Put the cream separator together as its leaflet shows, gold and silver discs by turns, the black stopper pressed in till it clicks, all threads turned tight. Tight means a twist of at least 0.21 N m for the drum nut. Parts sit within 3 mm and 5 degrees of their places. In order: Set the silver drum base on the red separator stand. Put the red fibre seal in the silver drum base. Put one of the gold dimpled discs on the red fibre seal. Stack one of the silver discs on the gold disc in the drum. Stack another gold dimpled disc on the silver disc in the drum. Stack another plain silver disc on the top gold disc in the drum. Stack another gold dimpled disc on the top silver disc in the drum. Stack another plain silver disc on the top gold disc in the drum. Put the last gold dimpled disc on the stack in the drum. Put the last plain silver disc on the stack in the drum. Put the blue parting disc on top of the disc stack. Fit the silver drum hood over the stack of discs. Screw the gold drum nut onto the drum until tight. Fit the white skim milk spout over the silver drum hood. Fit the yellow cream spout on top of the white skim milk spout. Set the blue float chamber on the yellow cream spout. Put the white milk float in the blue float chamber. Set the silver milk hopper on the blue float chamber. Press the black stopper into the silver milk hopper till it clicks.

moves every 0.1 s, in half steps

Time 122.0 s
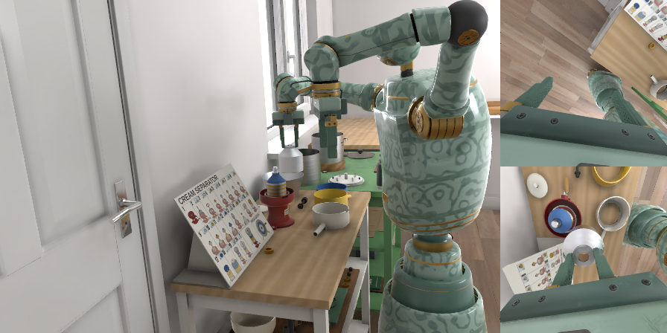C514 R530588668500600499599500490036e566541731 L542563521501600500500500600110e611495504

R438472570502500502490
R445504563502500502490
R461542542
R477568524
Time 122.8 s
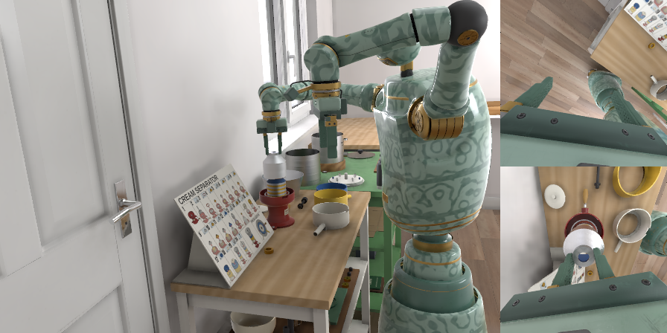C514 R516597684500600500600500490037e568545734 L542563521501600500500500600110e611495504

R502498498
hold
hold
hold
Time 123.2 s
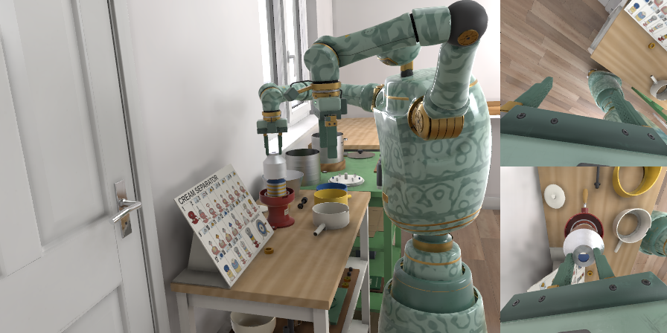C514 R516597684500600500600500490037e568545734 L542563521501600500500500600110e611495504

R502512502502500498500
R502526502
R502538500502500498500
R502544500
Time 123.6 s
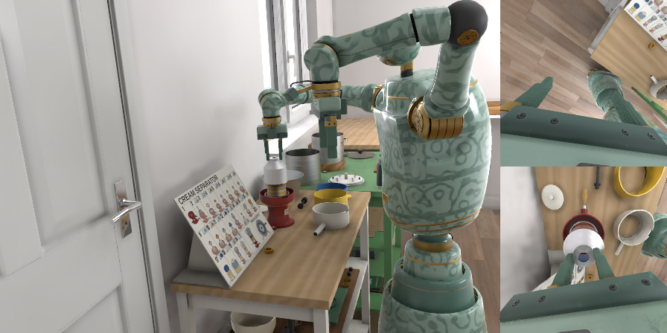C514 R516604684501600502599499490037e567547734 L542563521501600500500500600110e611495504

R502546500
R502546500
R502540500
R500530500
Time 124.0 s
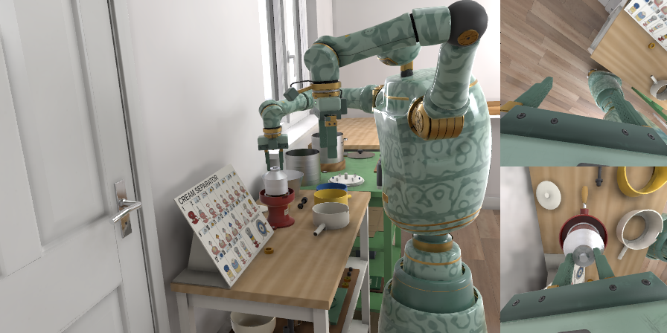C514 R516613684501600502600499490037e567552734 L542563521501600500500500600110e611495504

R500516500
hold
R502498500
hold
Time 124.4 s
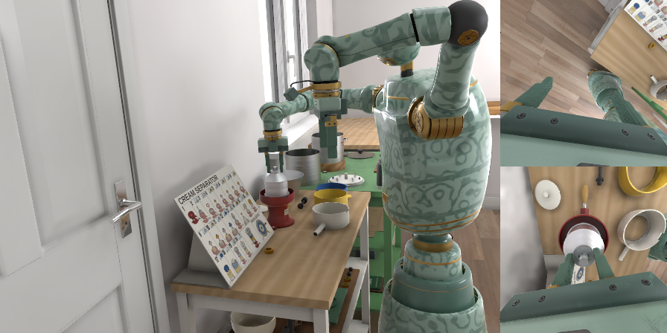C514 R516615684501600502600499490037e567553734 L542563521501600500500500600110e611495504

R502498500500500500519
hold
hold
hold
R500498500
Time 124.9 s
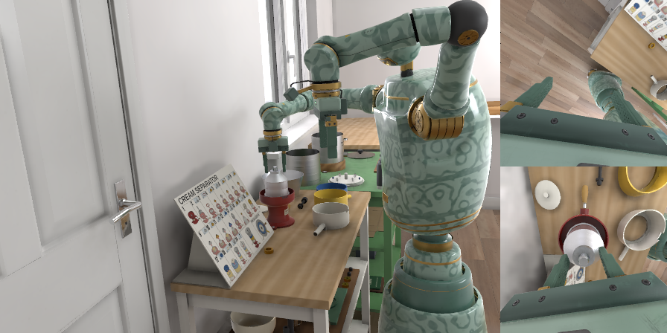C514 R516614684501600502600499490056e567553734 L542563521501600500500500600110e611495504

R500486500
R500474498
R499472490500496500500
R498476478500492500500
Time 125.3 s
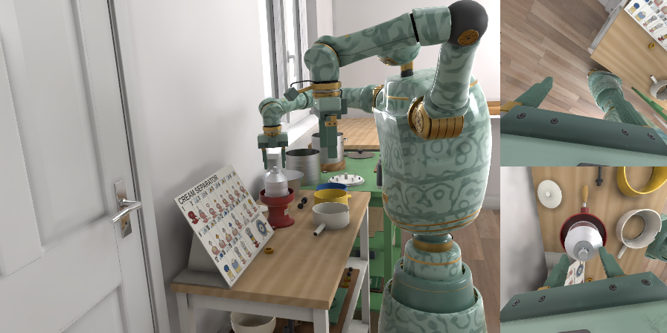C514 R516610683501600502600499492056e567551733 L542563521501600500500500600110e611495504

R492490457500482500500
R488504436500472500500
R488524426500468500500
R487540428498468500490
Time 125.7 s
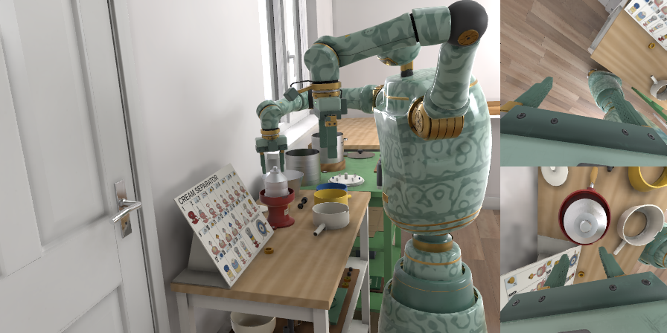C514 R513612670501600502599499512056e559551725 L542563521501600500500500600110e611495504

R490544437498468500500
R490542441498468502500
R488544436498466502500
R489550431498466500500
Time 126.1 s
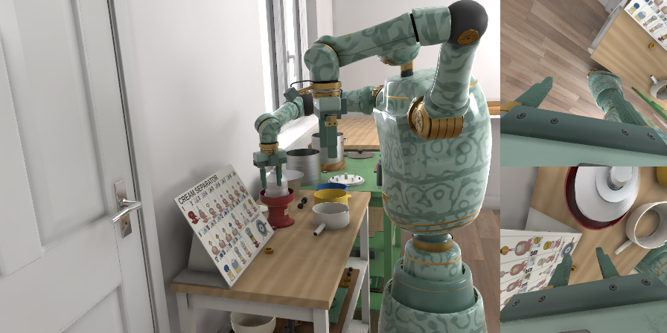C514 R511622656500600501593499536046e552556715 L542563521501600500500500600110e611495504

R489550431498466500500
R489550432498466502500
R487548434500464502500
R489548432500464502500e483534434
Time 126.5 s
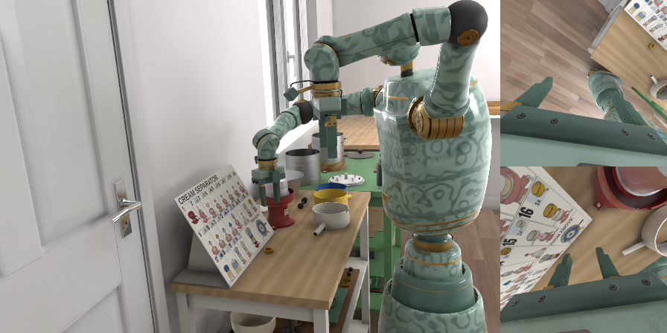C514 R508633642500600501581499559046e547562701 L542563521500600500500500600110e611495504

R487548430498464500500
R487552430498464500500
R487552430498464502500
R487552430498464502500
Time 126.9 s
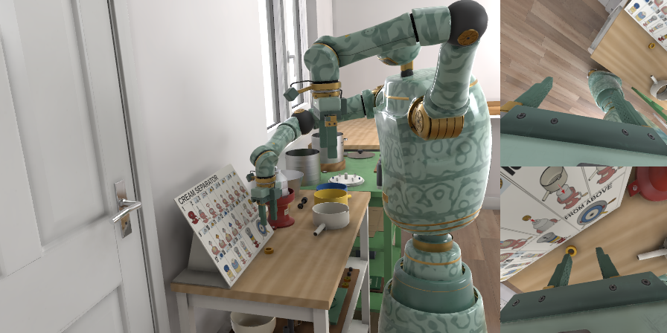C514 R505644626501600500562499578046e544569685 L542563521501600500500500600110e611495504

R489552434498466502500
R490554445500470502500
R493546467500482502500
R497534488
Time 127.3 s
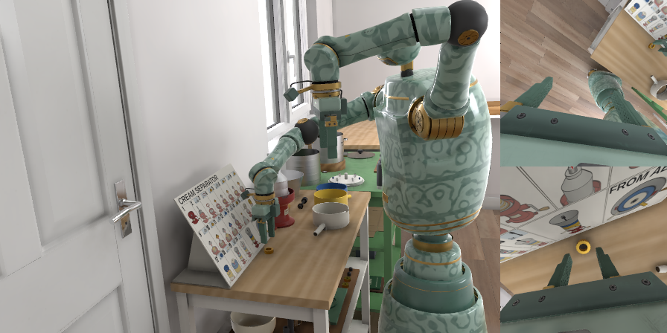C514 R503655617501600500548499588046e546575670 L542563521501600500500500600110e611495504

R498518500
hold
hold
hold
R502514500
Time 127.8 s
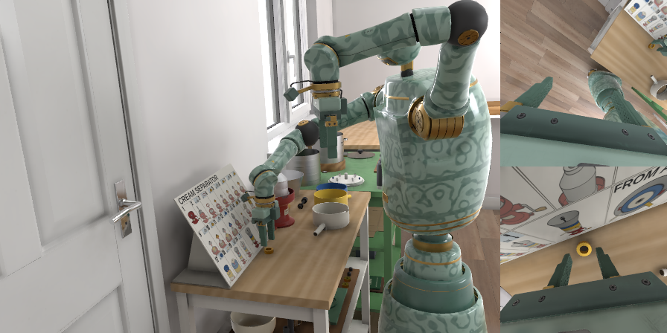C514 R503657617500600500548500588046e546577669 L542563521501600500500500600110e611495504

R502530500
R502536500
R502532500
R502520500
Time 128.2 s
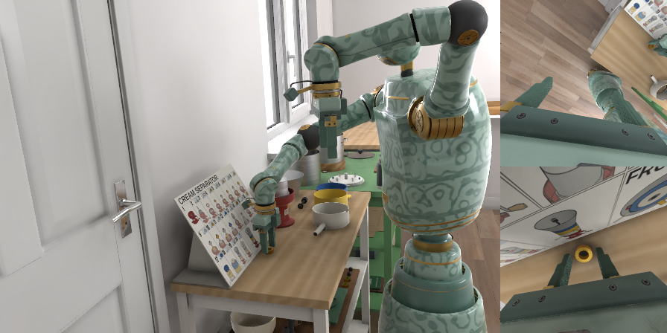C514 R503663617500600500548500588046e548581666 L542563521501600500500500600110e611495504

hold
hold
R500500500500500500460
R500500500500500500460
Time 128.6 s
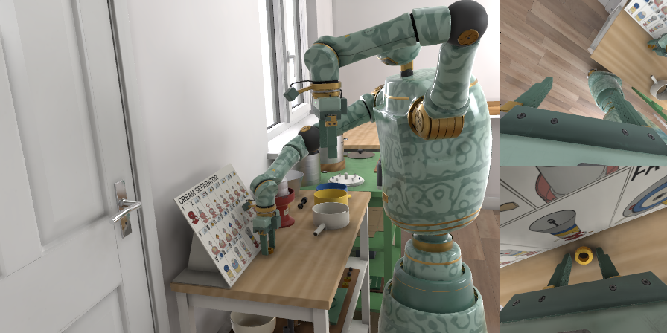C514 R503664617500600500548500588046e548582666 L542563521501600500500500600110e611495504

R502500500500500500460
R502498500500500502490
R500496502500500502490
R500484502500500500490
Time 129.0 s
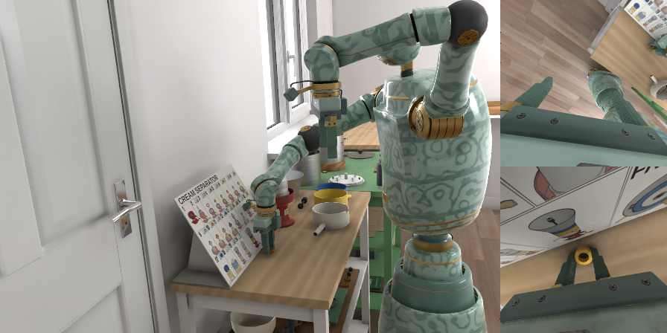C514 R503664617499600500548500588029e548581667 L542563521501600500500500600110e611495504

R501466506
R505444527
R509426549
R513418568
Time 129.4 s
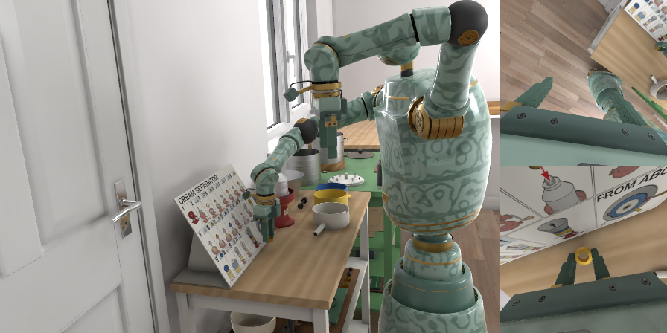C514 R504654622499600500548500588029e545574677 L542563521501600501500499600110e611495504

R516416576e496450598
R518418582
R517422584
R517424586
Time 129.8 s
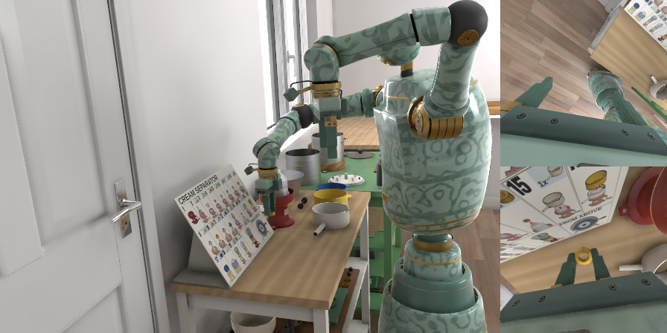C514 R508636639499600500548501588029e546563698 L542563521501600501500499600110e611495504

R517424586
R515422586
R515422586
R517424586
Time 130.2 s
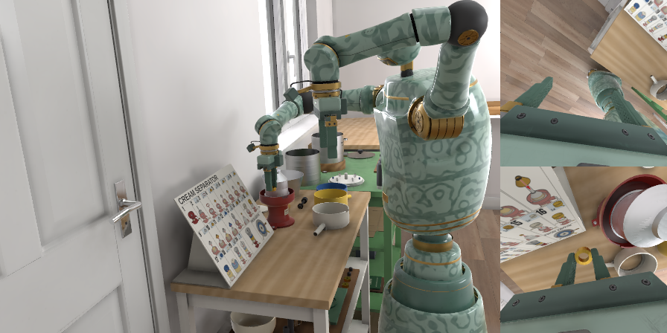C514 R511620657499600499548501588029e553552715 L542563521501600501500499600110e611495504

R517426586
R517432590
R517440590
R516458578
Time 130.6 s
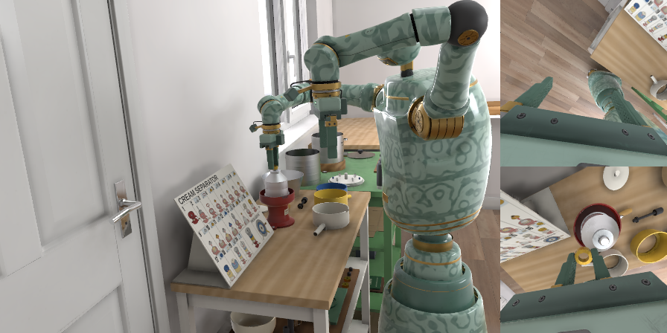C514 R514607673499600499548501588029e563544729 L542563521501600501500499600110e611495504

R512478562
R506502537
R503518514
R502516504
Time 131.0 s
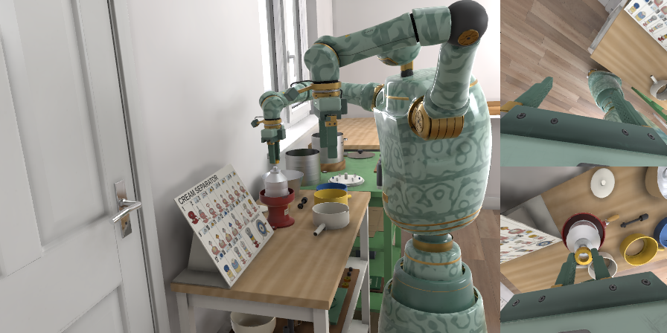C514 R516605684500600500548500588029e568544734 L542563521501600500500500600110e611495504

hold
hold
hold
R500508498
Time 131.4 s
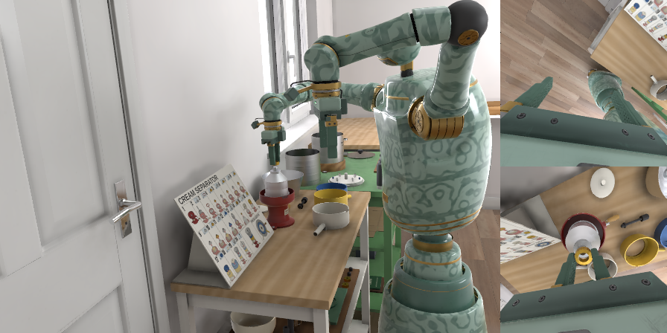C514 R516606684500600500548500588029e568544734 L542563521501600500500500600110e611495504

R498516498
R498520498
R500520498
R502514500
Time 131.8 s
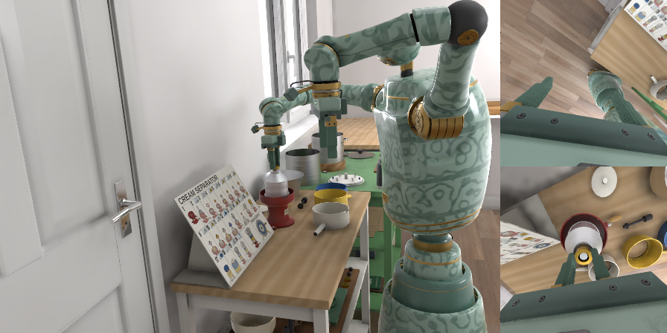C514 R516610684500600500548500588029e568546734 L542563521501600500500500600110e611495504

hold
hold
hold
R500504500500544500500
R500504500500588500500
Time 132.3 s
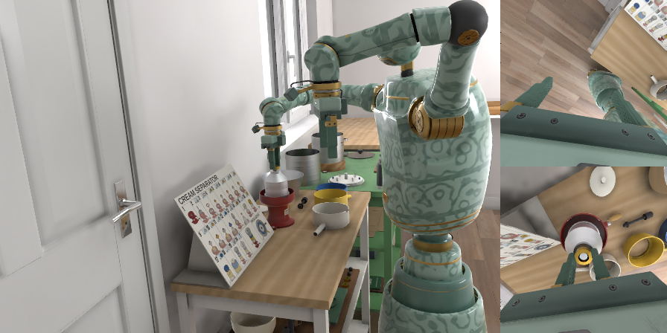C514 R516610684500600500558500582029e568547734 L542563521501600500500500600110e611495504

R500504500500606500500
R502504500500606500500
R502504500500608500500
R500504500500608500500
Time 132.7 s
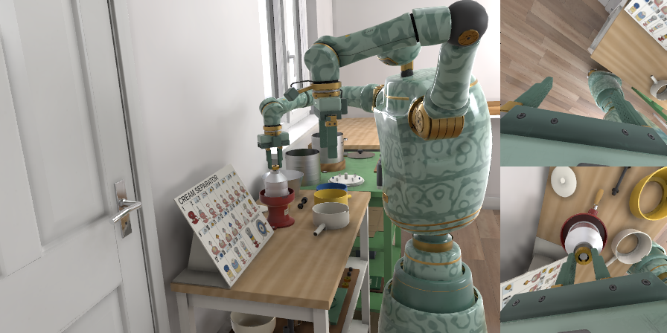C514 R516610684500600500598500518029e568550734 L542563521501600500500500600110e611495504

R500504498500608500500
R500504498500608500500
R502504498498608500500
R502504500498608500500
